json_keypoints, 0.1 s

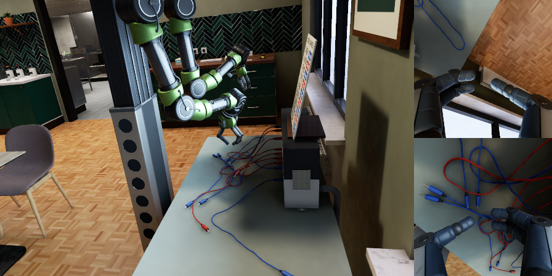R 274 144 96, 10 -10 -99, 93 -34 13, 25, tips 0 -22 129, 12 20 130, -12 20 131. L 316 541 272, 15 5 -99, -46 89 -2, 24, tips 0 21 130, 12 -20 130, -12 -20 130. Base. Camera 510 -1214 679, -24 90 -36, 97 21 -11
{"right": {"points": [262.0, 155.2, 214.4, 253.5, 151.5, 92.7, 295.4, 136.1, 98.6], "thumb": [0.0, -21.7, 129.5], "index": [11.5, 20.4, 130.4], "middle": [-11.5, 20.5, 130.6]}, "left": {"points": [298.8, 534.2, 390.8, 306.2, 560.0, 271.9, 326.5, 521.2, 272.8], "thumb": [0.0, 21.1, 129.5], "index": [11.5, -19.9, 130.4], "middle": [-11.5, -20.0, 130.4]}, "base": [0.0, 0.0, 0.000]}

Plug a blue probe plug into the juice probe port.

{"right": {"points": [286.7, 189.2, 177.7, 266.8, 183.2, 57.4, 306.3, 161.9, 60.3], "thumb": [0.0, -22.0, 130.1], "index": [11.5, 21.0, 130.6], "middle": [-11.5, 21.0, 130.9]}, "left": {"points": [298.7, 534.0, 390.8, 306.1, 560.0, 271.8, 326.6, 521.0, 272.7], "thumb": [0.0, 21.4, 129.6], "index": [11.5, -19.2, 130.3], "middle": [-11.5, -20.3, 130.4]}, "base": [0.1, 0.0, 0.000]}
